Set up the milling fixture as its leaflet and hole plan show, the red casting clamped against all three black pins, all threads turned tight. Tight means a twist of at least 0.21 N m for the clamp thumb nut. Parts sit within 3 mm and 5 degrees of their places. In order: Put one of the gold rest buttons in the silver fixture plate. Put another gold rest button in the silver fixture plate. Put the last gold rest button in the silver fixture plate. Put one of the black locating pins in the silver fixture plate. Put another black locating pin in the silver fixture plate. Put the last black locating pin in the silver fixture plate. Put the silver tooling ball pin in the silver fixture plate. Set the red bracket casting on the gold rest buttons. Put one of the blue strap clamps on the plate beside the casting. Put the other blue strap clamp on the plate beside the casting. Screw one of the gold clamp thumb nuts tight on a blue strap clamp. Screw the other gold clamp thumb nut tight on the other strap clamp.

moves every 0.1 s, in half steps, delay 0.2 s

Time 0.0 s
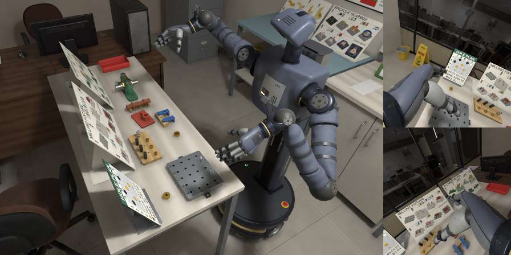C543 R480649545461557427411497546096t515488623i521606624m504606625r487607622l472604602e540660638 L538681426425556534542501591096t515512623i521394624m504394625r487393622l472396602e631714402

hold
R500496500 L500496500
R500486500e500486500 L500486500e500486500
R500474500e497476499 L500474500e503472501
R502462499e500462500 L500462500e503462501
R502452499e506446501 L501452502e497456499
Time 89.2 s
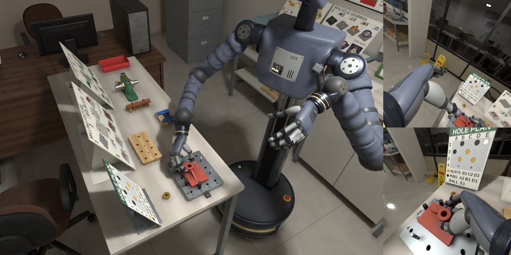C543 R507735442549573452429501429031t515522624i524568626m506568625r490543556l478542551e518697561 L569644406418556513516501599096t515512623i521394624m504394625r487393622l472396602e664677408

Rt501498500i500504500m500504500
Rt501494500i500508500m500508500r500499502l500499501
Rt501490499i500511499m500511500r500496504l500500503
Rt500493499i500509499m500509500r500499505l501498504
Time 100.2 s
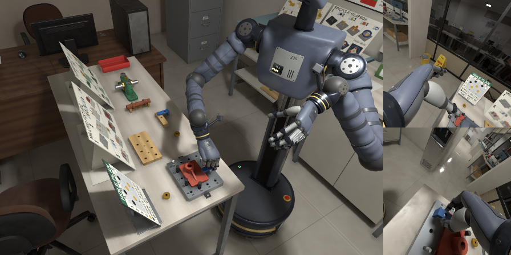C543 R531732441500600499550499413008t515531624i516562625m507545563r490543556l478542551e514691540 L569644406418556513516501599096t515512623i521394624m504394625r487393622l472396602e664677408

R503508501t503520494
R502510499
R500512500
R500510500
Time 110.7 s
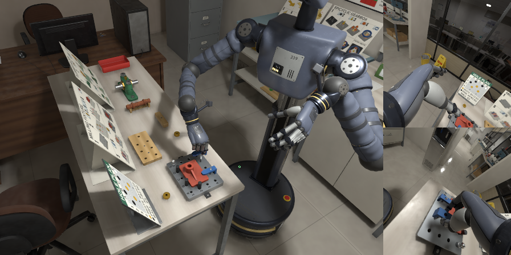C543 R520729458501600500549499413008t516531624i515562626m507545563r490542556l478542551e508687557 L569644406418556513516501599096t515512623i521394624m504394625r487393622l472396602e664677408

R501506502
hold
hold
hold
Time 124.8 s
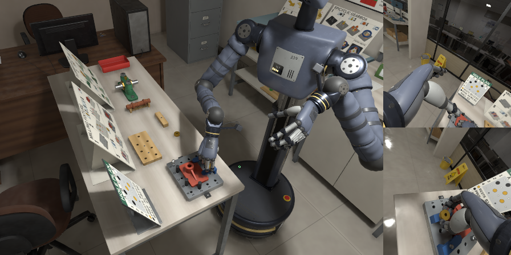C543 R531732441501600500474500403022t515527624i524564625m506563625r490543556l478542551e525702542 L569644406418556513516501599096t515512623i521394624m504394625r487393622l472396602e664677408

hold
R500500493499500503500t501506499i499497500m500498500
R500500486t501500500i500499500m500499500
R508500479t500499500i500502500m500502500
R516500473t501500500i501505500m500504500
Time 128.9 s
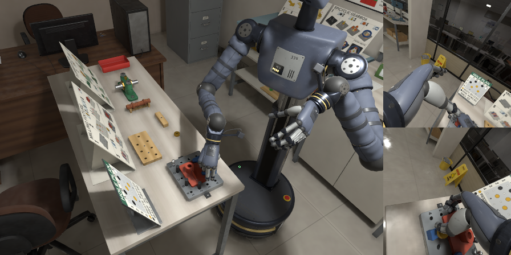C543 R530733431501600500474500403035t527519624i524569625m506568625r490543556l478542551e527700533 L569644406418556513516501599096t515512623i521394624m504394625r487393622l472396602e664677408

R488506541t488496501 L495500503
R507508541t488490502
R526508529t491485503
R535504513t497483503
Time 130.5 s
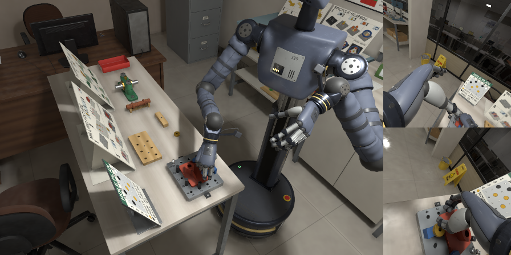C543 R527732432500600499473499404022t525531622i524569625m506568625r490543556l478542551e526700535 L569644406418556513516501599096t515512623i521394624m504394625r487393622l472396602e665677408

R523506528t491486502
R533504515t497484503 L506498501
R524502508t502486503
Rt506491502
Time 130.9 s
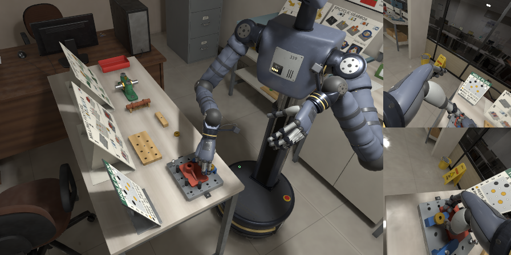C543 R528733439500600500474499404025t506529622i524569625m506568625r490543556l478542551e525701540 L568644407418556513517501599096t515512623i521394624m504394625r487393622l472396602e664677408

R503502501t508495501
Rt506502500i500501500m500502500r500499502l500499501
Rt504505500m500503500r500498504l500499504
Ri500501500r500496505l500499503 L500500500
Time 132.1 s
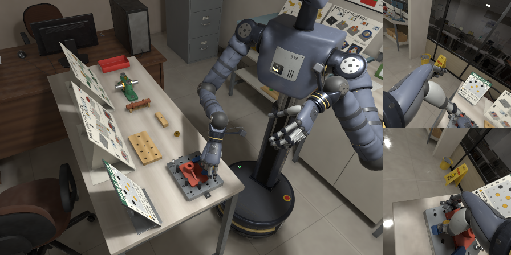C543 R533733434500600500474500403039t518517625i524571625m506571625r490541564l479539557e528702536 L569644407418556513516501599096t515512623i521394624m504394625r487393622l472396602e664677408

R462500508t494505499
R469500522t493500500
R482502531t493496501
R498504534t495493501
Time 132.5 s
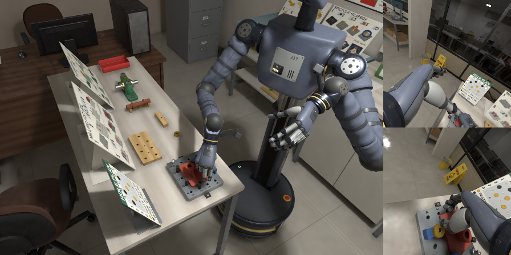C543 R527733432500600500474500404024t518532623i524571625m506571625r490541564l478540557e526700534 L569644406418556513516501599096t515512623i521394624m504394625r487393622l472396602e664677408

R513502532t498491501
R524502523t501489502
R533502510t503489502
R535500495t505492502
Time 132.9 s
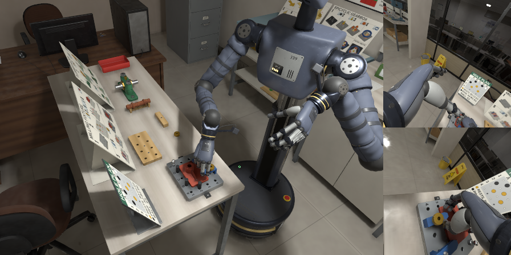C543 R526733438500600500474500404028t510528623i524571625m506571625r490541564l478540557e525701540 L568644406418556513517501599096t515512623i521394624m504394625r487393622l472396602e664677408

R529498482t507496501
R517500470t508500500
R503500465t507504500
R488498467t505508500
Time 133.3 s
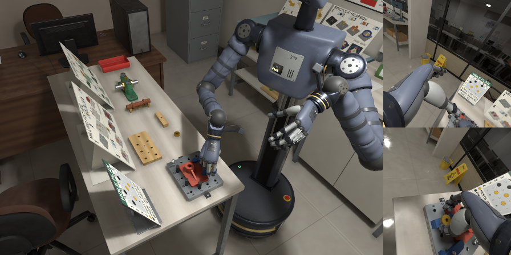C543 R532733437500600500474500403042t512514625i524571625m506571625r490541564l478540557e527702539 L569644407418556513516501599096t515512623i521394624m504394625r487393622l472396602e664677408

R475500476t502511499
R466498488t498513499
R462498503t495512499e481488507
R465502520e480492520
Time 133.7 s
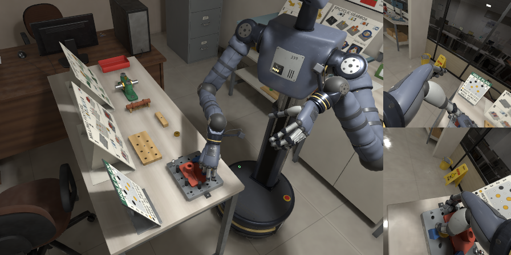C543 R531733431501600500474500403039t525517625i524571625m506571625r490541564l478540557e528701534 L569644406418556513516501599096t515512623i521394624m504394625r487393622l472396602e664677408

R477504531t490500500
R495504537t489494501
R511504536t490489501
R524504527t494485502
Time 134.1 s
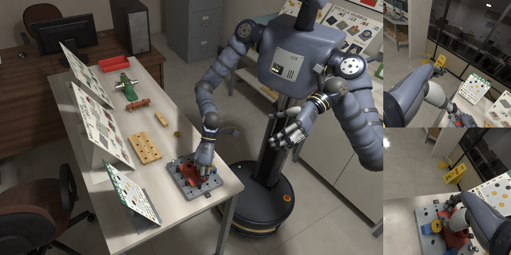C543 R525733434500600499474499404021t518535622i524571625m506571625r490541564l478540557e525700536 L569644406418556513516501599096t515512623i521394624m504394625r487393622l472396602e664677408

R533504515t499484502
R534502497t503488502
R530500483t506493502
R516500485t506498501
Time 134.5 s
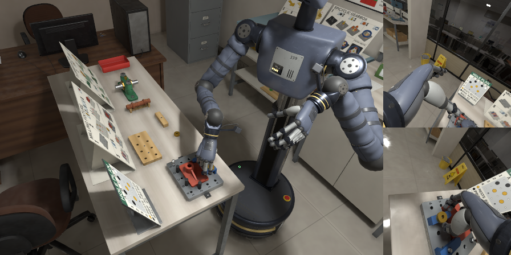C543 R530734439500600500474500403036t508520623i524571625m506571625r490541564l478540557e525702541 L568644407418556513517501599096t515512623i521394624m504394625r487393622l472396602e664677408

R505500492t506502501
Rt504504500
Rt503505500
Rt502506499
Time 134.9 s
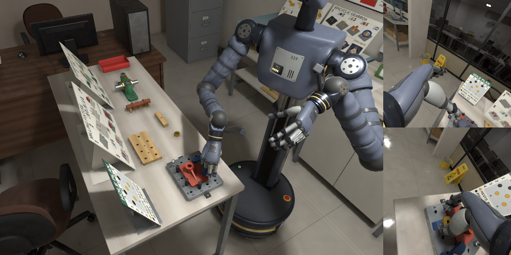C543 R533734437500600500474500403041t515515625i524571625m506571625r490541564l478540557e527702538 L569644406418556513516501599096t515512623i521394624m504394625r487393622l472396602e664677408

R498500494t501507499
R500500488t500507499
R500498486t500509499
R499498484t500511499
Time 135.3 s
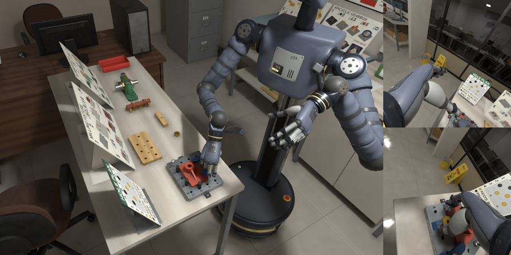C543 R533734437500600500474500403040t516516625i524571625m506571625r490541564l478540557e527702538 L569644407418556513516501599096t515512623i521394624m504394625r487393622l472396602e664677408

R498500485t499512499
R495500484t499514498
R500500500500500500500t499516498
R501500502t498519497
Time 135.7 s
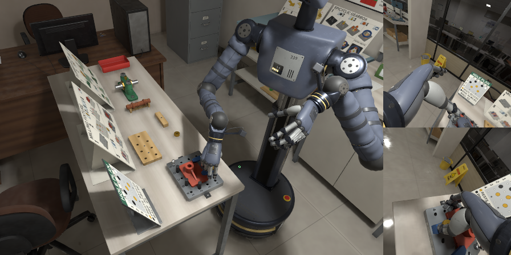C543 R533734435500600500474500404042t517514625i524571625m506571625r490541564l478540557e528702536 L569644407418556513516501599096t515512623i521394624m504394625r487393622l472396602e664677408

Rt498517497
Rt497509498
Rt497503499
Rt496500500
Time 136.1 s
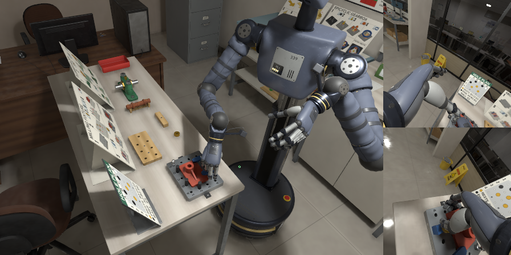C543 R534734434500600500474500404025t517531623i524571625m506571625r490541564l478540557e528702536 L569644406418556513516501599096t515512623i521394624m504394625r487393622l472396602e664677408

R499500498t495495501i500504500m500503500
R501500490t495492501r500500501l500500501
R504496483t495491501
R502486489t496492500r500500502l500500501
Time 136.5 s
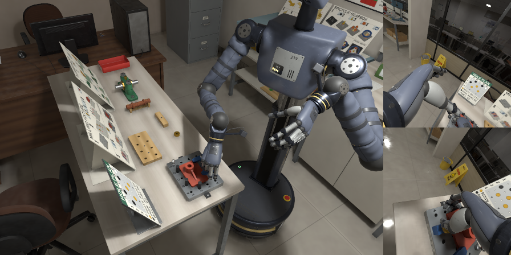C543 R534734434500600500474500404029t516529623i524573625m506573625r490541564l478540558e528702536 L569644406418556513516501599096t515512623i521394624m504394625r487393622l472396602e664677408

R498476501498498501500t497494500m500501500r500499501l501500501
R492480521498490501500t499495500
R489490538500480500500
R489496543502478499500t502499500
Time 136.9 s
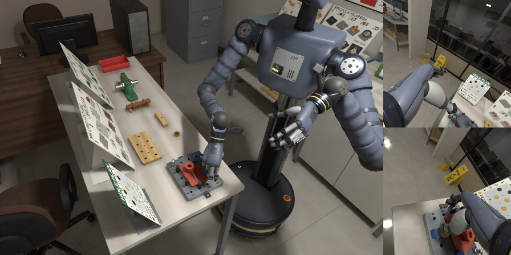C543 R534730433500600499475499403040t513520624i524575625m506575625r490540566l479539559e528701533 L569644406418556513516501599096t515512623i521394624m504394625r487393622l472396602e664677408

R489500538500480500500t503501500
R492512521500486500500
R499520506
R503520501
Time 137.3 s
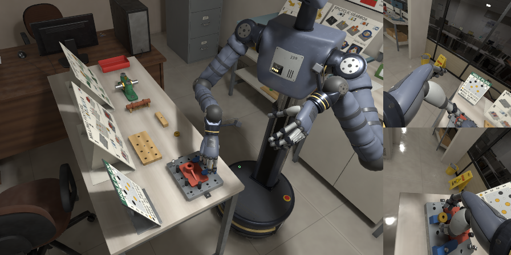C543 R531730441500600500490500401042t514518624i524575625m506575625r490540566l479539559e523700542 L569644406418556513517501599096t515512623i521394624m504394625r487393622l472396602e664677408

R502514499
hold
R500502500
hold
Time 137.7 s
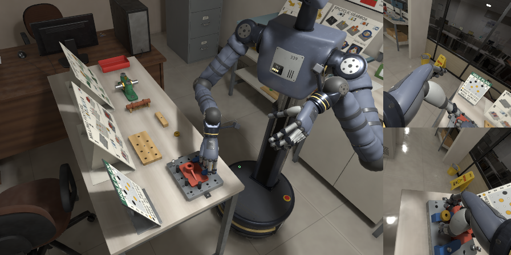C543 R531734441500600500491500400041t515519624i524575625m506575625r490540566l479539559e523700543 L569644406418556513516501599096t515512623i521394624m504394625r487393622l472396602e664677408

hold
R498500501t500503500i500497500m500497500
Rt500504500i500496500m500496500
Rt500504500i500496500m500496500
Rt500504500i500496500m500496500
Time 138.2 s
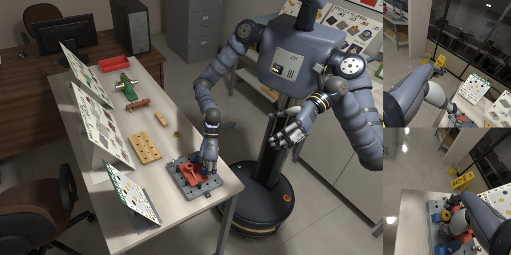C543 R531734441500600500491500400038t515520624i524574625m506573625r490540566l479539559e523700543 L569644406418556513516501599096t515512623i521394624m504394625r487393622l472396602e664677408

Ri500496500m500496500
Rt500503500i500496500m500496500
Rt500503500i500496500m500496500
Rt500503500i500496500m500496500
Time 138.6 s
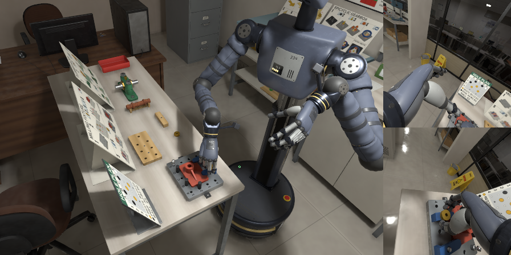C543 R531734441500600500491500400029t515524624i524568625m506568625r490540566l479539559e523700543 L569644406418556513516501599096t515512623i521394624m504394625r487393622l472396602e664677408

Rt500503500i500496500m500501500
Rt500504500i500496500m500501500
R500500500t500505499i499498499m500497499
Rt501515496i499493498m500491498r500501498l500500498
Rt501516495m500491497r500500497
Rt501518495i499491498m499491497r500500497l500500497
Rt502519494i498491497r500500497
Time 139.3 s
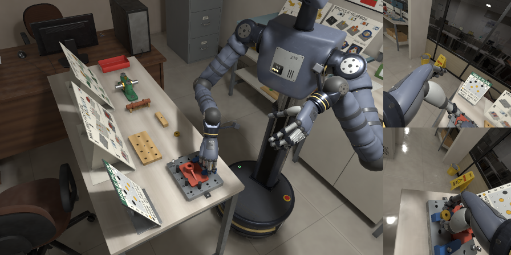C543 R531734441500600500491500400022t515528624i524564625m506566625r490540565l479539559e523700543 L569644406418556513516501599096t515512623i521394624m504394625r487393622l472396602e664677408

Rt502521493i498489496m499489496r500500497l501501498
R498500501500506500500t502522493r500500497l501501498
R498500501500528500500m500489496r500500497l500501498
R498500501500552500500t502525491i498488496m500487495l500500498
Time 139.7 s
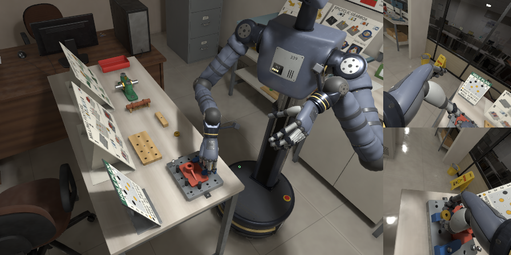C543 R531734441500600500491500400020t515528624i524563625m506565625r490540561l479540555e523700543 L569644406418556513516501599096t515512623i521394624m504394625r487393622l472396602e664677408

R498500501500568500500t504528489i498487496m500485494r500501497l500500498
R497500499500572500500t505529489l500501498
R497500502501572502500t507528489
R497500502501568502500t509529489m498483493r499501499l500501499
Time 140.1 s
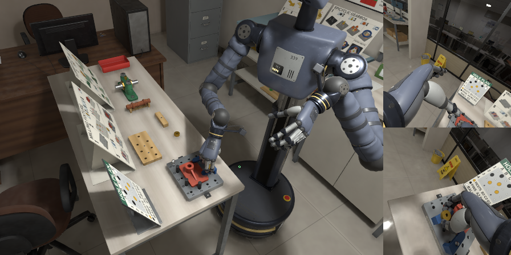C543 R532734441500600500453500412020t511529624i524562625m507566625r490541558l479541553e530705541 L569644406418556513516501599096t515512623i521394624m504394625r487393622l472396602e664677408

R497500502501558502500e540508463
R497500502501546502500t512528490r500501499
R495498503500530500500t514528490r500502499
R496498505502516499500t516528490
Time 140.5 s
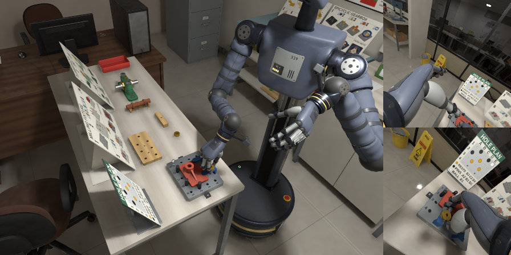C543 R532734441500600499418500442018t508530623i525561625m507566626r490542556l478542551e542709534 L569644406418556513516501599096t515512623i521394624m504394625r487393622l472396602e664677408

R496500505503508501500
Rt517528489i496488495m499482492
R496498505500502500500
hold
